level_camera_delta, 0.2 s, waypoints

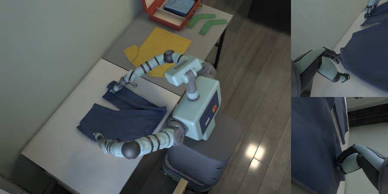R -335 1805 1150, -50 81 30, -67 -14 -73, 0, tips 14 36 101, 17 48 104, 4 47 103. L -389 1741 745, -18 97 18, 66 25 -71, 43, tips 13 -11 104, 18 -67 105, 3 -68 105. Base. Camera 1955, -5 86 51, 100 6 0

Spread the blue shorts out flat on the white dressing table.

R500500500t502523488i500482492m500492497 L500500500500500500501t500501500i500500500m500500500 B500500500
